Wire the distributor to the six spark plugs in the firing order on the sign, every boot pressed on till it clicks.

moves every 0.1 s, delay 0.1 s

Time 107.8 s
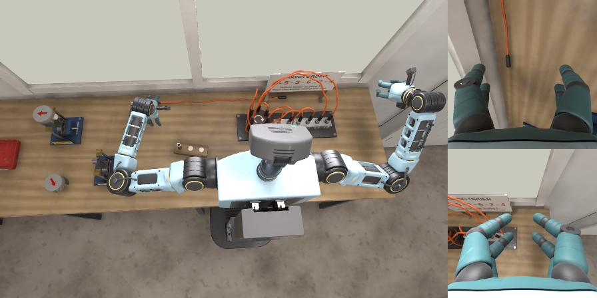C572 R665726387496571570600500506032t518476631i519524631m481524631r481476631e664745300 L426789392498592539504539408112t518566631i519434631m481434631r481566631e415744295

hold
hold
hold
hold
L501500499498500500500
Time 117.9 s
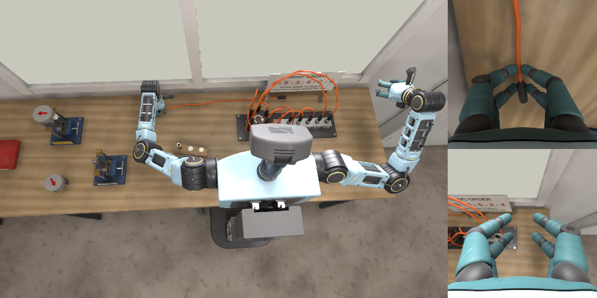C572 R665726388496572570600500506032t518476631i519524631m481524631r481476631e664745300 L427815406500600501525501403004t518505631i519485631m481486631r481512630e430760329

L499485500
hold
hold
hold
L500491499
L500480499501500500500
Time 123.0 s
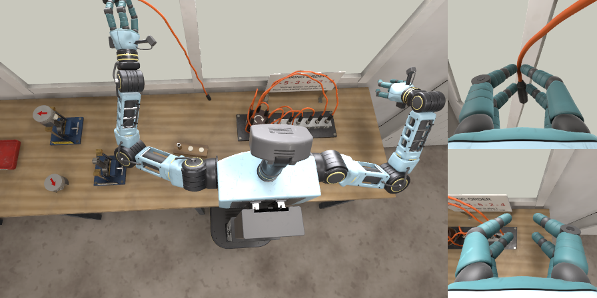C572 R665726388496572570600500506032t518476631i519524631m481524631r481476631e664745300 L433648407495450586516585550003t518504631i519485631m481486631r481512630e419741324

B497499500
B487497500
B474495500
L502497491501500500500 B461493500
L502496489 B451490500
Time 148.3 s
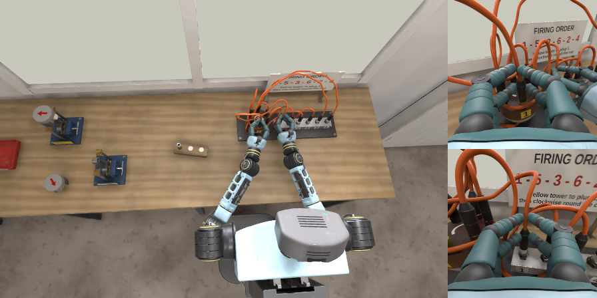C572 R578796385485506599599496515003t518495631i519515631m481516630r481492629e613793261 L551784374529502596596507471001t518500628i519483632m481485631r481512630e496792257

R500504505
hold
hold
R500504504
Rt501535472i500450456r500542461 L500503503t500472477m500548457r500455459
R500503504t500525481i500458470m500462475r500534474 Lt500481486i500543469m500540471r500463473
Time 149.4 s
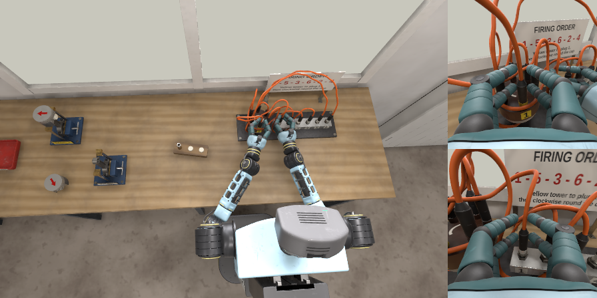C572 R579797386485507599599496515017t518484630i519517630m481519630r481483630e614793260 L551785375529502596596507471018t518517631i519483630m481482631r481518630e496792257

Rt501491501i500502500r500493501 L499499499t500501500i500498500m500498500r500502500
Rm500499500r500496501 Lt500498500
Rt500505499i500489497m500489497r500509498 Lm500501500r500499500
Rt499519494i500473489m500473488r500527489 Lt500499500
Rt499530486i500460475m500459474r500542475
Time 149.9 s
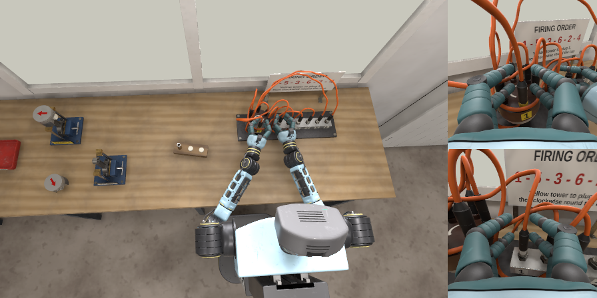C572 R579797386485507599599496515021t519479630i519516630m481518631r481481630e614793261 L551785375529502596596507471025t518521631i519480631m481480631r481521631e496792257

Rt500528485i500463473m500459470r500538473
Rt500516493i500473483m500466479r500532482
Rt500510496i500481490m500474486r500524488
Rt500505499i500489495m500482492r500515494
Rt500503500i500491497m500484494r500513495
Rt500497501i500499500m500493497r500505498
Rt500490503i500510502m500504500r500495501
Rt500487503i500514503m500508501r500491502
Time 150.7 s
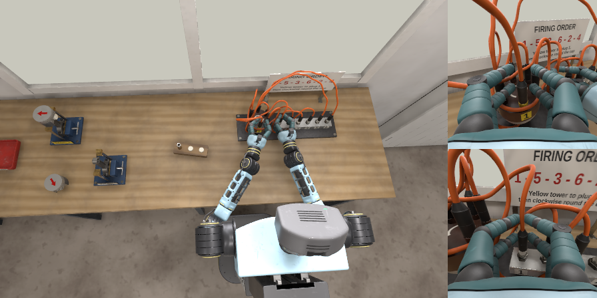C572 R579797387485507599599496515003t519490628i519509628m481515630r481486629e614793261 L551785375529502596595507471024t518521631i519480631m481480631r481520631e496792257

Rt500487503i500515503m500509501r500490502
Rt500490502i500508502m500507501
Rm500503500
Rt500496501m500500499
Rm500499500
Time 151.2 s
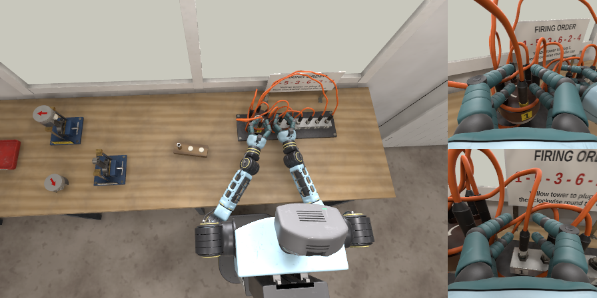C572 R579797386485507599599496515033t519475631i519524631m481524631r481476631e614793261 L551785375529502596596507471024t518521631i519480631m481480631r481520631e496792257

hold
Rt500505499i500492498m500494499r500507499
Rt500511497i500484495m500486496r500516496
Rt500515495i500478492m500480493r500521493
Rt500510497i500487496m500487496r500513496
Ri500492498m500490497r500506498
Rt500501501i500497500m500496499r500501500 L499499498
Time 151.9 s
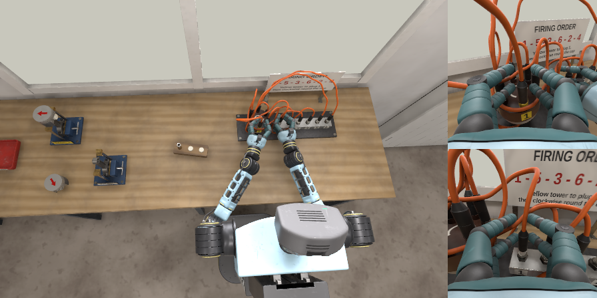C572 R579797387485507599599496515013t519484629i519513629m481516629r481487629e614793261 L551785375529503596595507471024t518521631i519480631m481480631r481520631e496792257

R500499493t500500501i500499500m500497499r500500501 L497499493
R503499486t500498501i500502501m500500501r500497501 L495498486
R515498479t500496501i500506501m500503501r500495501 L495496472499501500500
R529497475499501499500t500494501i500508501m500505501r500493501 L497493458498503500500t500504500i500496500m500496500r500504500e475500476
R546497479497502498500t499491501i500511501m500509501r500490501 L507491449496506501500t500506500i500494500m500494500r500506500
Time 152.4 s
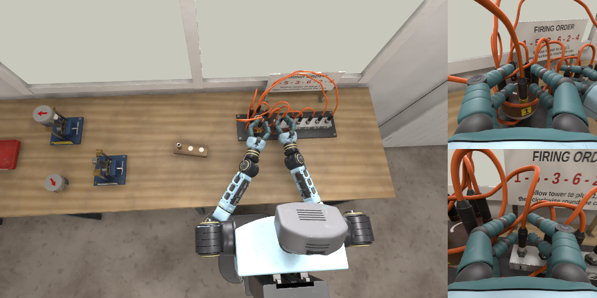C572 R580797383485507599599496515018t519481631i519516630m481517631r481484630e616793257 L550785371529503596595507471024t518521631i519480631m481480631r481520631e494793253

R557496487495503498500e556488492 L519489447493509502500t500505500
R563497495493504497500t500496500i500505500m500505500e561483500 L533488450491510502500
R563497499492505497500e560478503 L540488456490509502500
R548495491491505496500 L527489465490507502500
R528493478490504496500 L504491475490504502500
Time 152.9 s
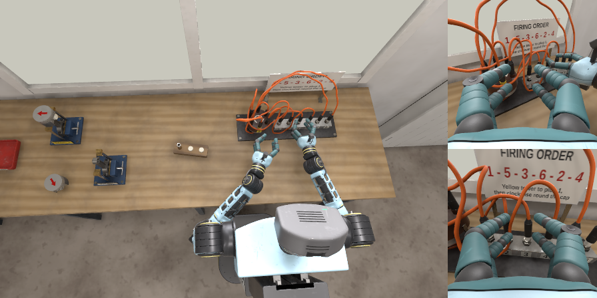C572 R604796378490515598599494511036t519473631i519526631m481526631r481474631e639787254 L560780350539513591591505460036t518526631i519474631m481475631r481526631e485792247

R498493469489502497500 L476496487490501503500
R473494467488500499500 L458500498491497504500
R460495471489498500500e502499501 L451503505492494505500e472494503
R459497475490496501500 L454504508493492505500e478494502
R465497479492496502500 L461504507494492505500e484495501
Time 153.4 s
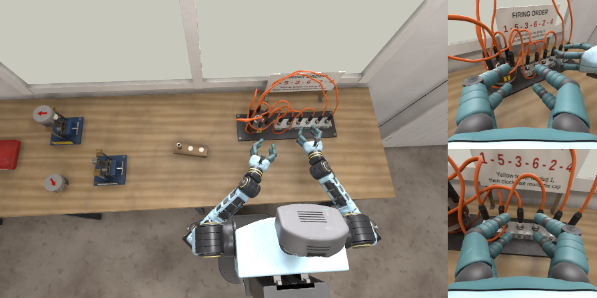C572 R605794367493531595599492510036t519474631i519526631m481526631r481474631e650782251 L551779344538528588591503459036t518526631i519474631m481474631r481526631e477791248

R470497482493496503500 L468503505495492504500e489497500
R476497485495497503500 L474502503497494503500
R480498488497497502500 L479501503499496502500
R486499492 L486501502
L493500501500499501500
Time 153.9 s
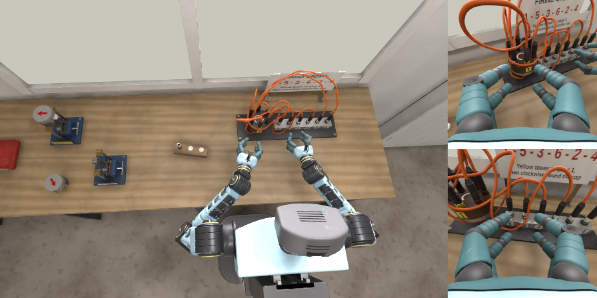C572 R592793360487540591599496516036t519474631i519526631m481526631r481474631e648783252 L537781347528536589594506468036t518526631i519474631m481474631r481526631e471789248

hold
hold
hold
hold
hold
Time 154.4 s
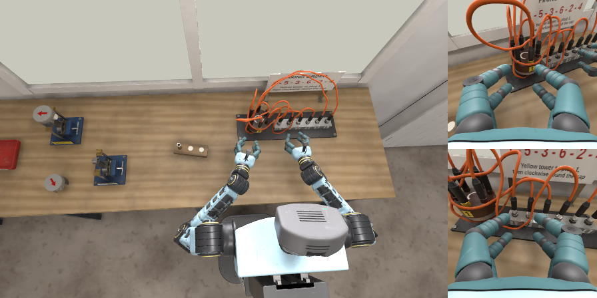C572 R590793359486540590599497517036t519474631i519526631m481526631r481474631e647784252 L536781347527536589595507469036t518526631i519474631m481474631r481526631e470789248

hold
R499500499
hold
hold
hold
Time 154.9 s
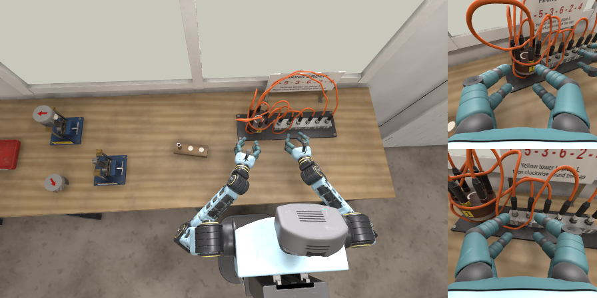C572 R590793359486540590599497517036t519474631i519526631m481526631r481474631e647784252 L536781347527536589595507469036t518526631i519474631m481474631r481526631e470789248

hold
hold
hold
hold
hold
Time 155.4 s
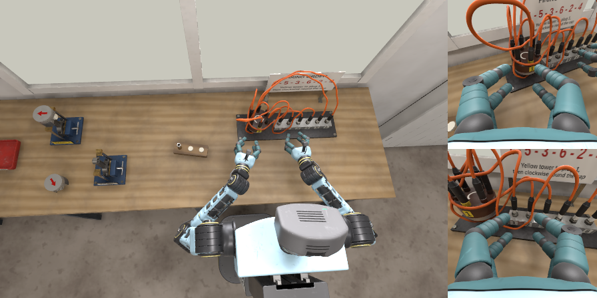C572 R590793359486540590599497517036t519474631i519526631m481526631r481474631e647784252 L536781347527536589595507469036t518526631i519474631m481474631r481526631e470789248

done
